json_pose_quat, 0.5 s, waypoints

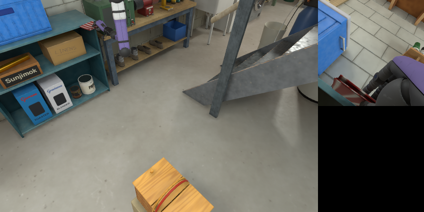R 272 302 945, 50 78 -37, 19 32 93, 6, tips 16 33 122, 24 54 121, 3 55 121, -12 53 118, -27 56 107. Base. Camera -1519 -314 1714, 70 1 -71, 1 -100 0
{"arm": {"position": [0.272, 0.302, 0.945], "rotation": [0.159, 0.226, 0.797, 0.537], "gripper": 0.006, "thumb": [0.016, 0.033, 0.122], "index": [0.024, 0.054, 0.121], "middle": [0.003, 0.055, 0.121], "ring": [-0.012, 0.053, 0.118], "little": [-0.027, 0.056, 0.107]}, "base": [0.000, 0.000, 0.000]}

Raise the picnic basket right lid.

{"arm": {"position": [0.250, 0.321, 0.880], "rotation": [0.121, 0.265, 0.880, 0.376], "gripper": 0.000, "thumb": [0.019, 0.067, 0.105], "index": [0.020, 0.038, 0.114], "middle": [0.004, 0.046, 0.117], "ring": [-0.011, 0.054, 0.118], "little": [-0.027, 0.055, 0.107]}}
